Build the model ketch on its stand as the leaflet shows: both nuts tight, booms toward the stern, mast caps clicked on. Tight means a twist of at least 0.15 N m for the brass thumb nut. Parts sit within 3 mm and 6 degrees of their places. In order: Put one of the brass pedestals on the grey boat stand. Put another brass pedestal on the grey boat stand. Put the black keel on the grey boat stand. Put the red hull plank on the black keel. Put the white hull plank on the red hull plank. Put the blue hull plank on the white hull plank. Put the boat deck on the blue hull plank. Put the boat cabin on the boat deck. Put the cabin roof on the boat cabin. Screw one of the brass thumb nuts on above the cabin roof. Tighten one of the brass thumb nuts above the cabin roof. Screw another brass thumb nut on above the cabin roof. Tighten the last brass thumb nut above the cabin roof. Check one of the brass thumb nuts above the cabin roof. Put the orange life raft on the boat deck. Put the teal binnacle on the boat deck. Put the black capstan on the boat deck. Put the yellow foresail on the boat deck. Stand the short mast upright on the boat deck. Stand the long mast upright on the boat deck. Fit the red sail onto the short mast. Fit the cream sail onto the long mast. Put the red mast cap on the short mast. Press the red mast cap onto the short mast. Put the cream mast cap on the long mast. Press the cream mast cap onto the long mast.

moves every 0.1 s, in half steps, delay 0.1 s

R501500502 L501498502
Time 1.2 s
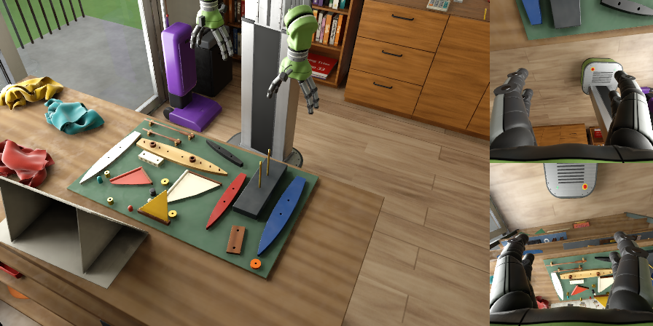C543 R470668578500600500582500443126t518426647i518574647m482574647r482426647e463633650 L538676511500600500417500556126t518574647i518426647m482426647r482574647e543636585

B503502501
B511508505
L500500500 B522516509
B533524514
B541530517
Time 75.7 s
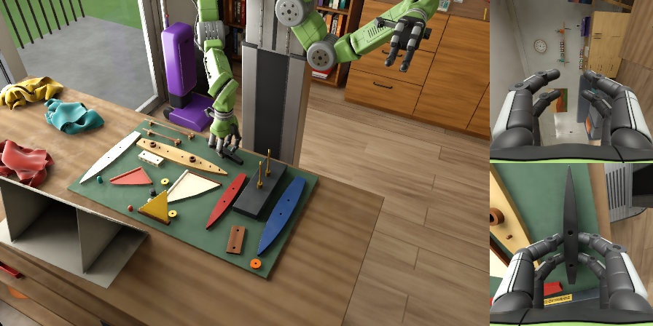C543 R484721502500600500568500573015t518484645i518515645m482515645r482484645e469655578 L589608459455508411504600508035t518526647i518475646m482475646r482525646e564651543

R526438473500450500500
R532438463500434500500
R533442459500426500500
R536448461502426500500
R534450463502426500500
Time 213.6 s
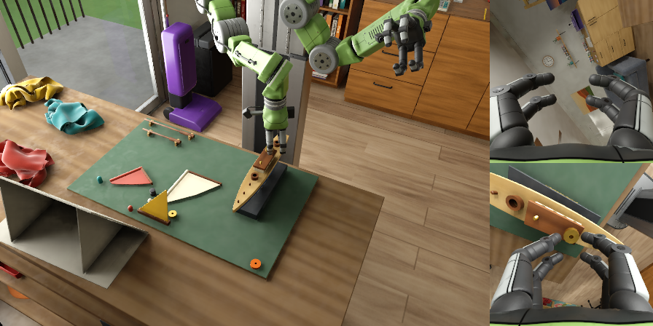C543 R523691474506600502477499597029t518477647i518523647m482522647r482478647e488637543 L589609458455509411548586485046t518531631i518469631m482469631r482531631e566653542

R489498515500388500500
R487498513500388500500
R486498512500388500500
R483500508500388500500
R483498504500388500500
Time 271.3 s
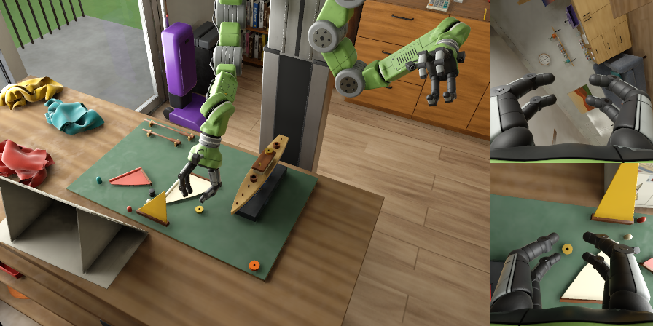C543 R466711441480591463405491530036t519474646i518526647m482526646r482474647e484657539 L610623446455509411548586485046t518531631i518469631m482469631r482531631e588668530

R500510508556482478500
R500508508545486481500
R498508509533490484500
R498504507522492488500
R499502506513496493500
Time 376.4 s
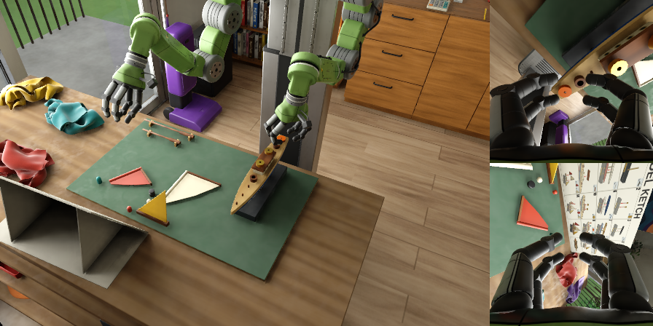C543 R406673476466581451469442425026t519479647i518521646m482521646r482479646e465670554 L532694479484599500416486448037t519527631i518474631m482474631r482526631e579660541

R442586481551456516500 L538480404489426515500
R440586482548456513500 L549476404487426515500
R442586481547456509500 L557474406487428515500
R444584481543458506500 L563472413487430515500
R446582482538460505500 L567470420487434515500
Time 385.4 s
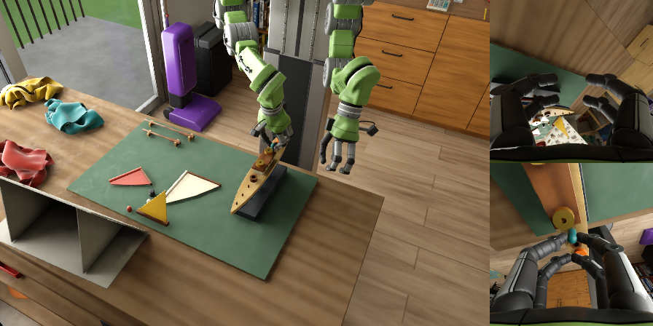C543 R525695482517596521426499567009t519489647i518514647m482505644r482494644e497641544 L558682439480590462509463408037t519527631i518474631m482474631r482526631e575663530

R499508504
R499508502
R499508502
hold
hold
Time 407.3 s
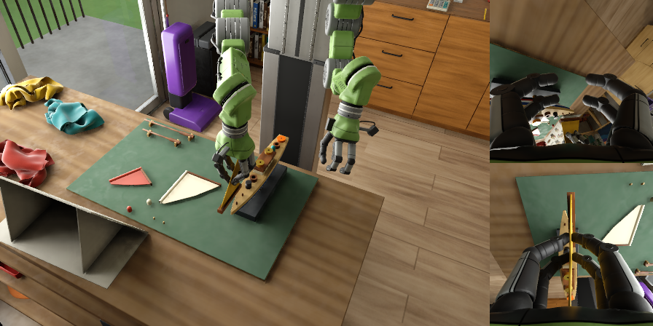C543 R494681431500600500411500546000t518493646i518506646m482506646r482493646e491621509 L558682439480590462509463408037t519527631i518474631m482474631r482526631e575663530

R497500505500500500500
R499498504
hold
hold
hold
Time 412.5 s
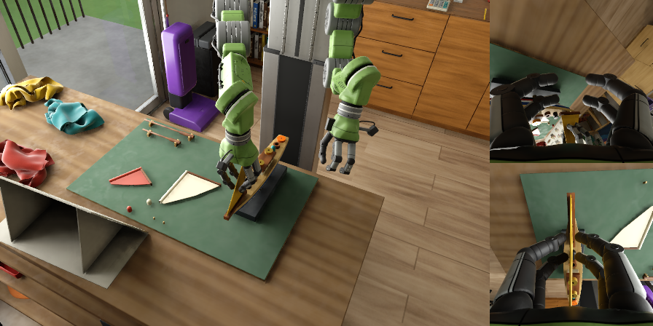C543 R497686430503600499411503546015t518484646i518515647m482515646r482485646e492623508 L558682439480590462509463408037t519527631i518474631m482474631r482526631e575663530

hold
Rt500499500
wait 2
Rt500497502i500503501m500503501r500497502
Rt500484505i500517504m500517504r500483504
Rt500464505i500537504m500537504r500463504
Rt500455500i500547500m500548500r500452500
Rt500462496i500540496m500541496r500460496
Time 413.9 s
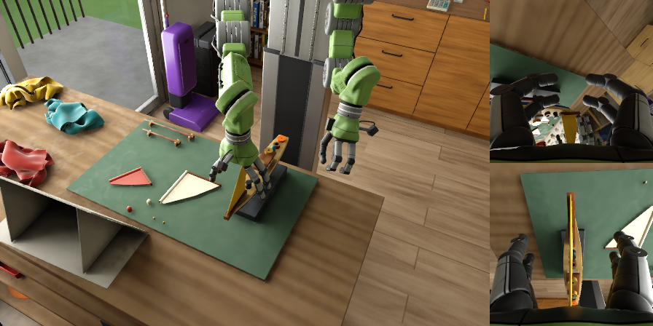C543 R497686430503600499411503546126t518424647i518574647m482574647r482427647e492623508 L558682439480590462509463408037t519527631i518474631m482474631r482526631e575663530

R472482494496508501500t500514500i500489500m500489500r500510500
R456472488492514502500t500511499i500489499m500489499r500511499
R440466484490520500500t500507499i500490499m500490499r500510499
R423458482488524501500t500506500i500490500m500490500r500511500
R411452481486528503500t500505500i500488500m500488500r500512500
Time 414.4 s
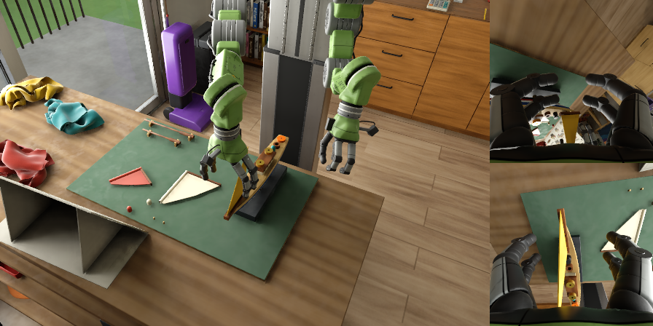C543 R486679426501600492418505556102t518441647i518559647m482559647r482441647e485622508 L558682439480590462509463408037t519527631i518474631m482474631r482526631e575663530

R404450484486530503500t500505500i500488500m500488500r500512500
R399452490486532503500t500506500i500489498m500489499r500512497
R394454497487534505500t500507500i500488492m500488492r500512491
R394458503487534505500t500508500i500487487m500488488r500513486
R394462511486536503500t500509497i500488487m500488486r500511488
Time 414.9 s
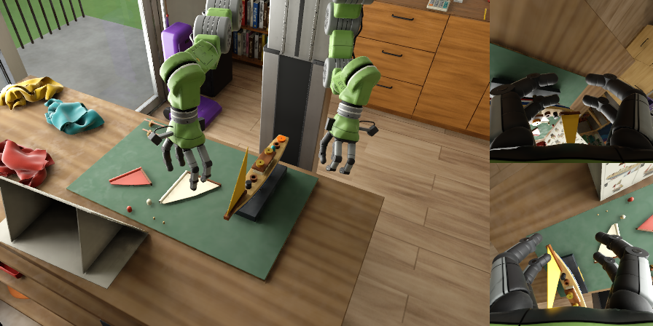C543 R458667422494598481438511577073t518451647i518539642m482540642r482462641e474620509 L558682439480590462509463408037t519527631i518474631m482474631r482526631e576663530

R394470520487538505500t500509493i500490492m500489491r500510493
R394480530489540505500t500509490i500490496m500490496r500510497
R396490540491540504500t500512487i500491499m500491499r500509499
R404510552495542503500t500511490i500489499m500489499
R416528562497542503500t500509495i500495500m500494500r500505500
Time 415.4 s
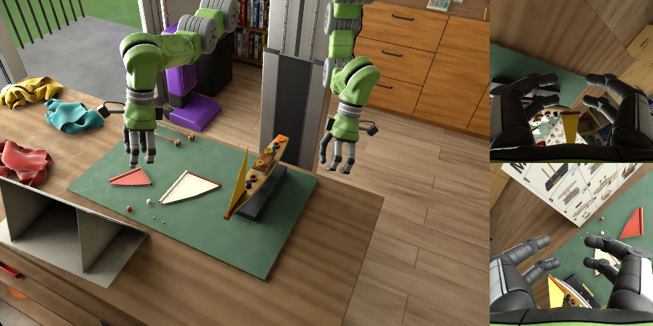C543 R429662429482595475469519593039t518468633i518523631m482523631r482477631e464625516 L558682439480590462509463408037t519527631i518474631m482474631r482526631e576663530

R435550571500540502500t500506499i500495500m500495500r500505500
R457564576504536501500t500505500
R480576579506532501500t500507500r500503500
R497580579508526498500t500506500
R508580583510524498500t500505500
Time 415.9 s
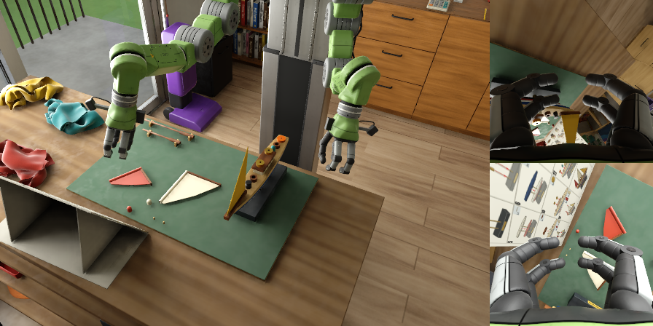C543 R416678449475595484502517598022t518479631i518517631m482517631r482483631e463640528 L558682439480590462509463408037t519527631i518474631m482474631r482526631e576663530

R513572585511522495500t500501499i500498499m500497499r500503499
R512558592509524494500t500503498i500494497m500494497r500506497
R504542600509526494500t500502500i500501500m500501500r500499500
R489526608508526490500t500501501i500502501m500502501r500498501
R478516610507526488500
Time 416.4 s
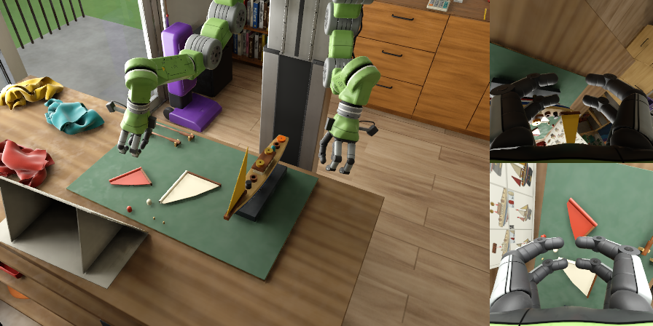C543 R418694474478597497525509596015t518484630i518514630m482514630r482486630e467652544 L558682439480590462509463408037t519527631i518474631m482474631r482526631e575663530

R478520610511522485500
R487530606514518482500r500499500
R500542601516514480500
R513550598518512479500
R526556590520508479500
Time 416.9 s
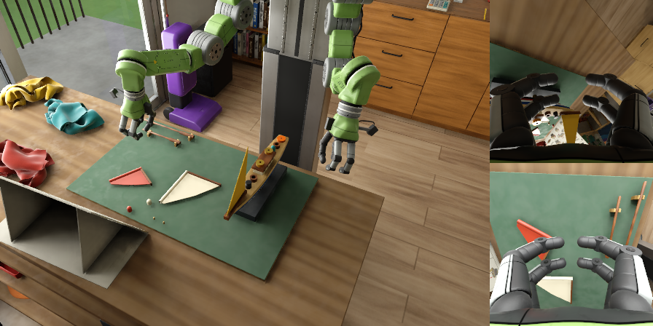C543 R415702503493599509543495590017t518483631i518516631m482516631r482484631e468655557 L558682439480590462509463408037t519527631i518474631m482474631r482526631e575663530

R532556583518504479500
R534550572516502482500
R533540558513502485500
R524528539510502489500
R516518525506502492500
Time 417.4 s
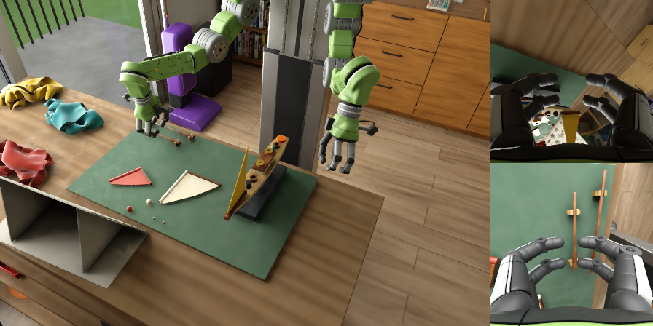C543 R424715523510597522544476586017t518483631i518516631m482516631r482483631e471657564 L558682439480590462509463408037t519527631i518474631m482474631r482526631e575663530

R509508512
hold
hold
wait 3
R502500500
hold
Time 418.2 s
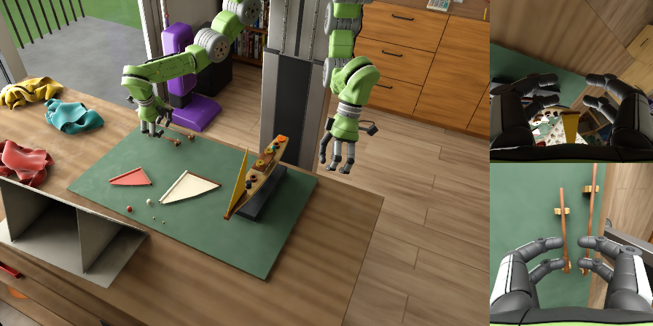C543 R426717524512596524544473586017t518483631i518516631m482516631r482483631e472657565 L558682439481590462509463408037t519527631i518474631m482474631r482526631e575663530

hold
hold
R502524500
R504548499
R502548500
R500536500500500500500
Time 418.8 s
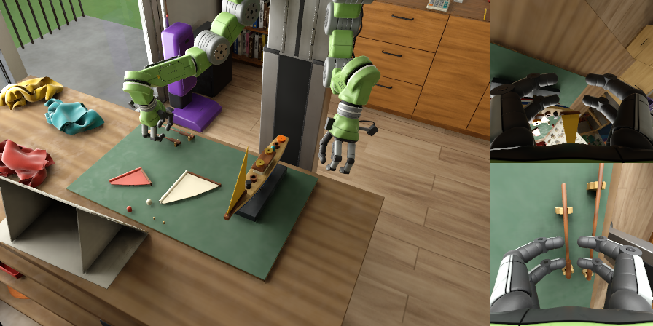C543 R426725524513596525544472586017t518483631i518516631m482516631r482483631e471661564 L558682439481590462509463408037t519527631i518474631m482474631r482526631e575663530

R500518500
R502504501
hold
hold
Rt500503500i500497500m500497500r500503500
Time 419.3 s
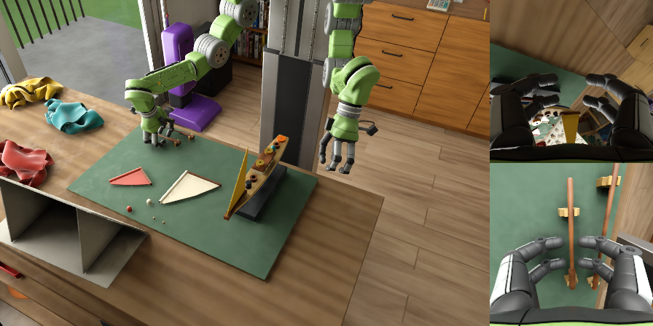C543 R426728524513596525544472586017t518483631i518516631m482516631r482483631e471662564 L558682439481590462509463408037t519527631i518474631m482474631r482526631e575663530

Rt500505500i500495500m500495500r500505500
Rt500505500i500495500m500495500r500505500
Rt500504500i500495500m500495500r500505500
Rt500503500i500495500m500495500r500505500
Rt500503500i500495500m500495500r500505500
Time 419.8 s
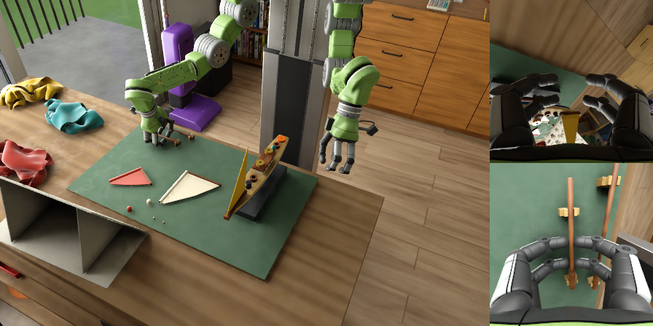C543 R426728524513596525544472586005t518489631i518510631m482510631r482489631e471662564 L558682439481590462509463408037t519527631i518474631m482474631r482526631e575663530

Rt500499500i500499500m500499500r500501500
R500500502t500501498i500497497m500497497r500503497
Rt500503497i500494496m500494496r500506496
hold
hold
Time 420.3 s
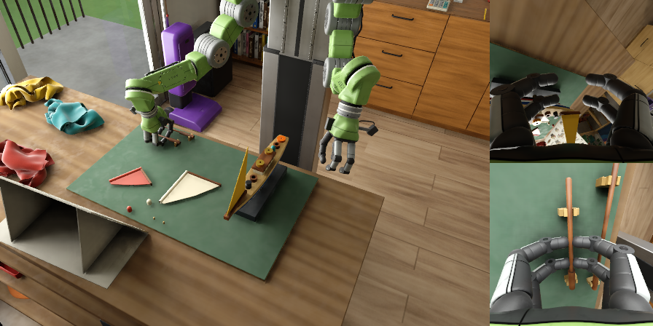C543 R426728524513596525544472586002t518490630i518509630m482508630r482491630e471662564 L558682439481590462509463408037t519527631i518474631m482474631r482526631e575663530

Rt500502499
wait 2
R508488517
R515476529
R516472525499496504500
R510468500498490509500i500497498
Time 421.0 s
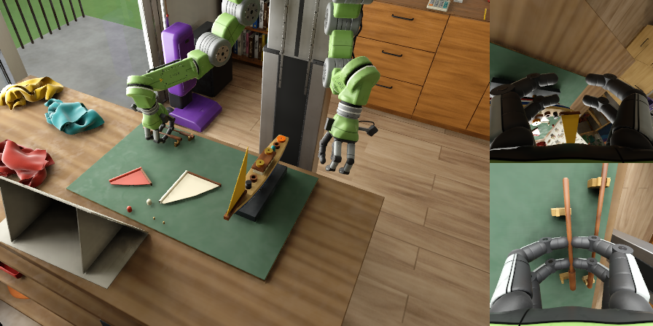C543 R428725527512596524544473586002t518489630i518507630m482508630r482491630e475661568 L558682439481590462509463408037t519527631i518474631m482474631r482526631e575663530

R501462463497482515500
R495456427495474520500
R496450408494470524500
R505446402493470529500
R515442402490470533500
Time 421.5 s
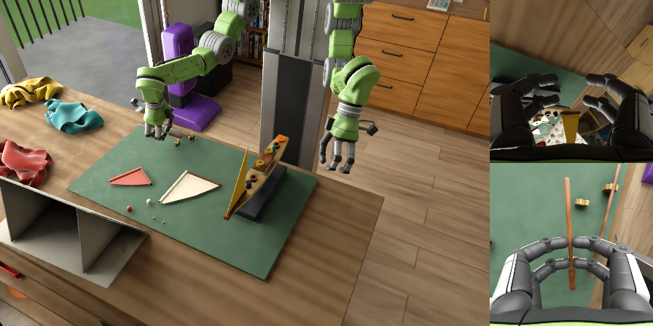C543 R427713511490597520528483594002t518490630i518508630m482508630r482491630e476659562 L558682439481590462509463408037t519527631i518474631m482474631r482526631e575663530

R522442406488472534500
R529440407486472536500
R535442409485474539500
R542442411482476544500
R548442416479476548500
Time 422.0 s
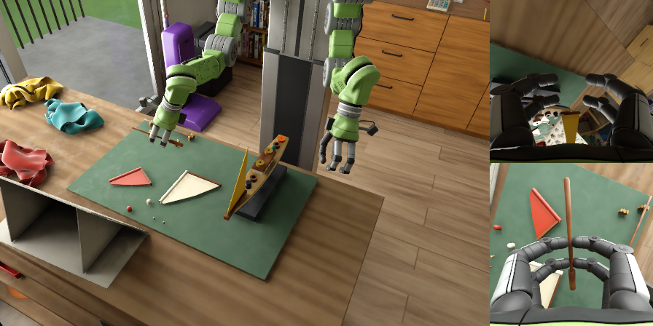C543 R433697484453588502506500600002t518490630i518508630m482508630r482491630e482658556 L558682439481590462509463408037t519527631i518474631m482474631r482526631e575663530

R549442424472478554500
R550442434465478560500
R548448453462478563500
R548452468457478562500
R547454482452474557500
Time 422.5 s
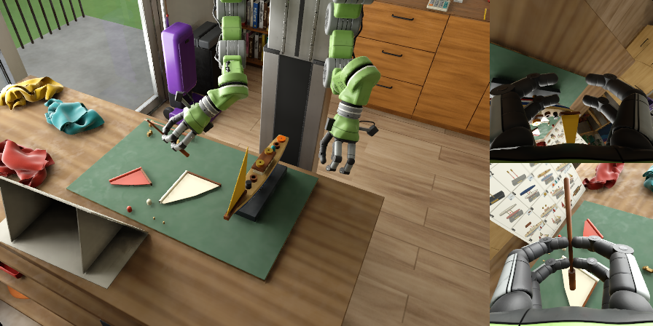C543 R446681465418548469479524595002t518490630i518508630m482508630r482491630e490665562 L558682439480590462509463408037t519527631i518474631m482474631r482526631e575663530

R548456494451470553500
R555460505452462549500
R565464513453456544500
R576466525457448541500
R586470533461442536500
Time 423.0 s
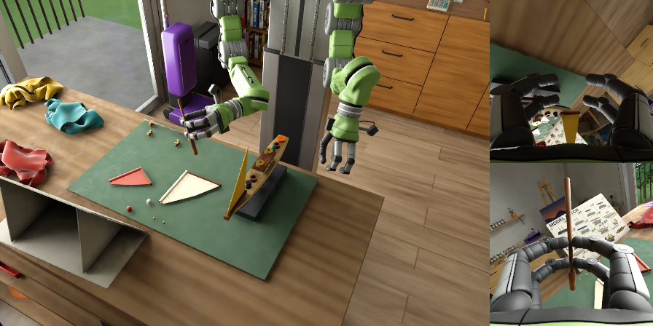C543 R463667463427489433435542564002t518490630i518508630m482508630r482491630e488672582 L558682439480590462509463408037t519527631i518474631m482474631r482526631e575663530

R594476539468440530500
R597480542476438527500
R598484546483438525500
R598488548489442523500
R598492548495444522500
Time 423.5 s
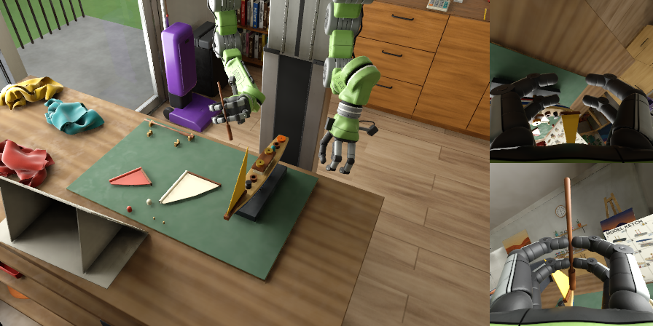C543 R491660473479458412405531508002t518490630i518508630m482508630r482491630e481672602 L558682439480590462509463408037t519527631i518474631m482474631r482526631e575663530

R600494548499444523500
R600502546504444526500
R599514542511448528500
R586530531518456531500
R573542519525462533500
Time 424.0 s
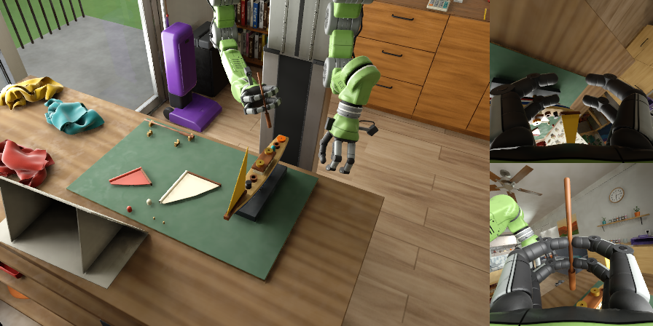C543 R519661484532464412408511462002t518490630i518508630m482508630r482491630e480668613 L558682439480590462509463408037t519527631i518474631m482474631r482526631e575663530

R551554508528472532500
R531564501530482530500
R514558497526490522500
R503542495518494516500
R500522498511498510500
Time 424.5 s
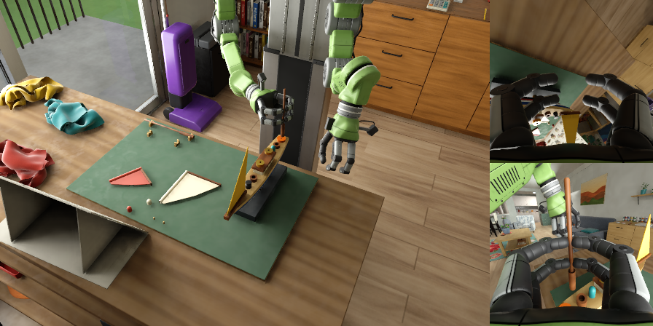C543 R530676485553496416415500447002t518490630i518508630m482508630r482491630e482662612 L558682439480590462509463408037t519527631i518474631m482474631r482526631e575663530

R498508500e503482497 Le500502500
hold
hold
hold
hold
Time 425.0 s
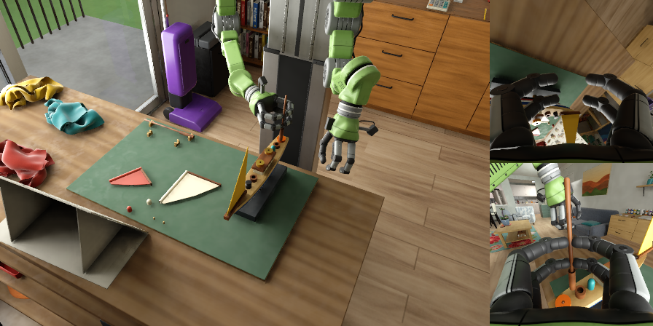C543 R530678485554500416416500446002t518490630i518508630m482508630r482491630e482660611 L558682439480590462509463408037t519527631i518474631m482474631r482526631e575663530

hold
hold
Ri500497499m500495497
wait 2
R493500496
R485502489501500498500
R483504490
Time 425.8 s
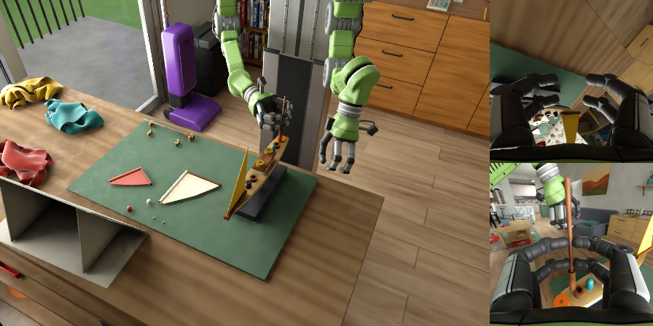C543 R528679484554500416416500446002t518490630i518508630m482508630r482491630e483660610 L558682439480590462509463408037t519527631i518474631m482474631r482526631e575663530

R487506491501500498500
R493506496
hold
hold
hold
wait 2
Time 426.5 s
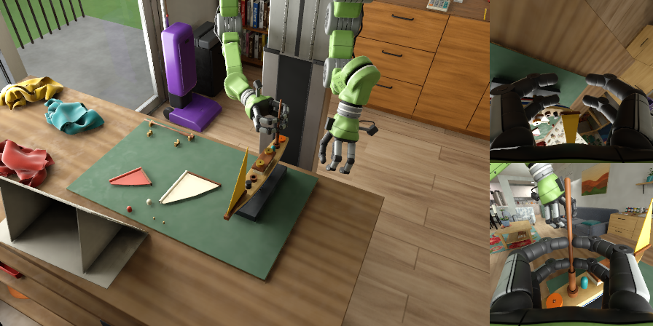C543 R527680482554500416416502446002t518490630i518508630m482508630r482491630e485660609 L558682439480590462509463408037t519527631i518474631m482474631r482526631e575663530

hold
R500504500
R500508502
R500510502
R500508502
R500506502
hold
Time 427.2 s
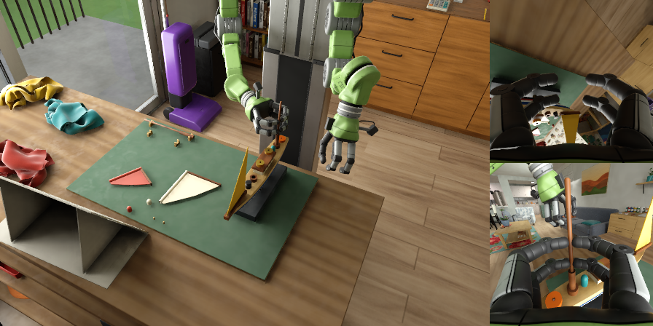C543 R527682482554500416416502446002t518490630i518508630m482508630r482491630e485661609 L558682439480590462509463408037t519527631i518474631m482474631r482526631e575663530

hold
hold
R500508502
R500518502
R500518500
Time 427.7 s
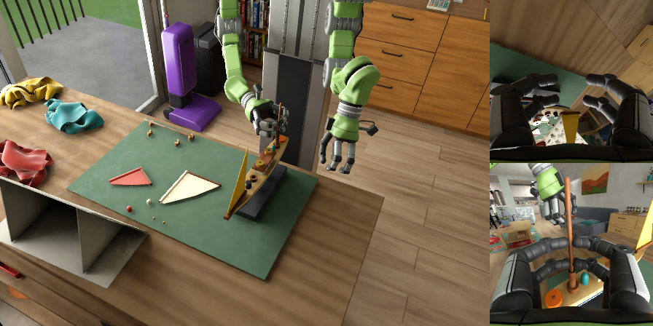C543 R527684482554500416416502446002t518490630i518508630m482508630r482491630e485662609 L558682439480590462509463408037t519527631i518474631m482474631r482526631e575663530

R498516500
R499510502
R500504502
hold
hold
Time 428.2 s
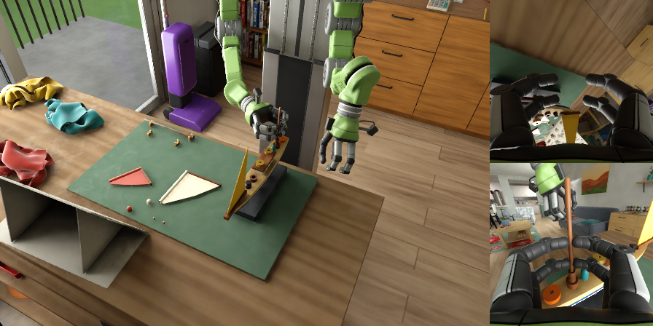C543 R527686482554500416416502446002t518490630i518508630m482508630r482491630e485663608 L558682439480590462509463408037t519527631i518474631m482474631r482526631e575663530

Rt500502499i500497499m500496498r500504498
Rt500501499i500499499m500499499r500501499
Rt500499500i500501500m500501500r500499500
Rt500498500m500501500r500499500
Rt500498500i500502500m500502500r500498500
Rt500497500i500503500m500502500r500498500
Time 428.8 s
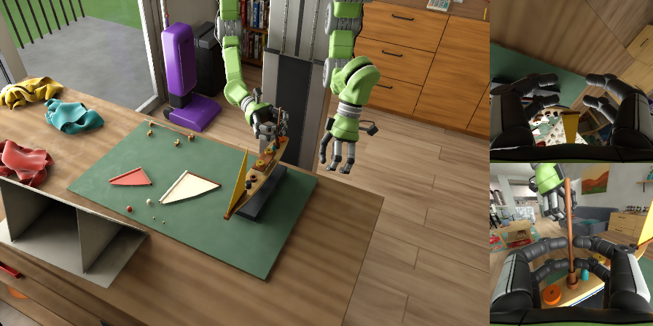C543 R527686482554500416416502446006t518488630i518510630m482510631r482489630e485663608 L558682439480590462509463408037t519527631i518474631m482474631r482526631e575663530

Rt500495500i500507500m500506500r500494500
Rt500494500i500508500m500508500r500493500
hold
Ri500504500
hold
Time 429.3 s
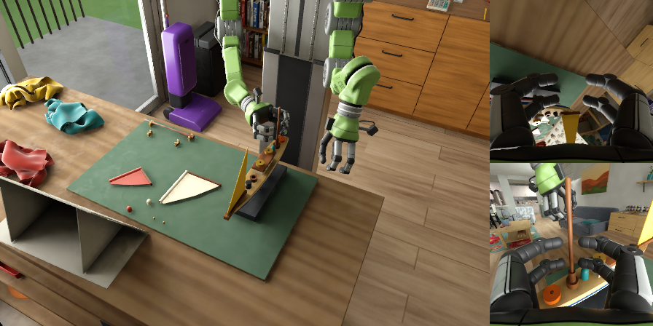C543 R527686482554500416416502446022t518481630i518519630m482519631r482482630e485663608 L558682439480590462509463408037t519527631i518474631m482474631r482526631e575663530

hold
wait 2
R488500519
R477500541498500500500
R465502558495504495500
R457504568489510490500
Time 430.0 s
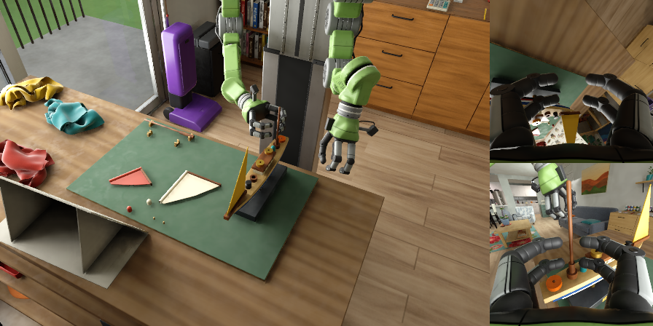C543 R522687490553499415415502447022t518481630i518519631m482519631r482481630e487661615 L558682439480590462509463408037t519527631i518474631m482474631r482526631e575663530

R448502564481522482500
R439500554473534474500
R421498540473544472500
R401494526476552471500
R392490512481556472500
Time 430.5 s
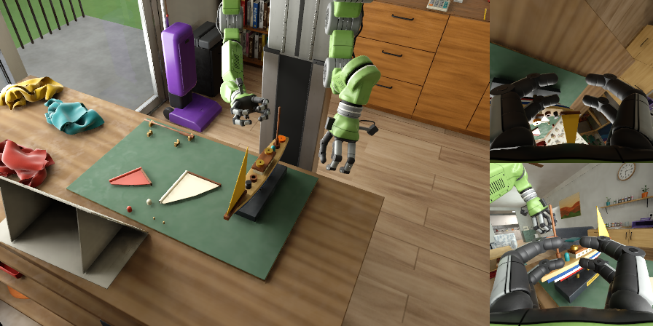C543 R499685503515470406403515480022t518481630i518519631m482519631r482481630e484661626 L558682439480590462509463408037t519527631i518474631m482474631r482526631e575663530

R387490501485558473500
R387492491487562472500
R389496482491564471500
R394502472498568467500
R403508466504570464500
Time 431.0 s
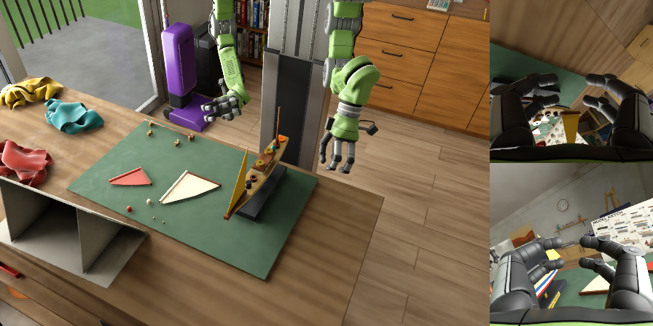C543 R471683500461465415411537526022t518481630i518519631m482519631r482481630e478666617 L558682439480590462509463408037t519527631i518474631m482474631r482526631e575663530

R417516463511568462500
R431522463517566459500
R441526467523562457500
R446528472526560456500
R448530480532556455500
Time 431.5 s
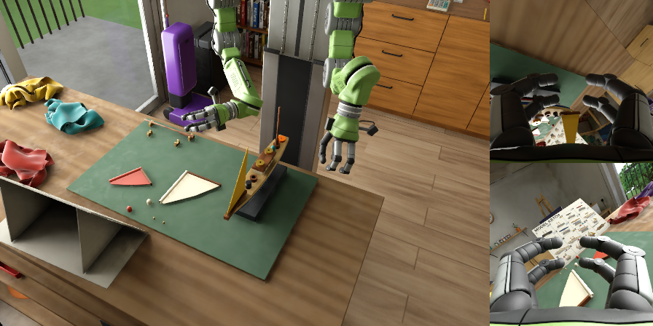C543 R450690493413499451458553574022t518481630i518519631m482519631r482481630e484671595 L558682439481590462509463408037t519527631i518474631m482474631r482526631e575663530

R446532490536550452500
R443532504537546448500
R441532519538542445500
R440534533538538443500
R442536547535534442500
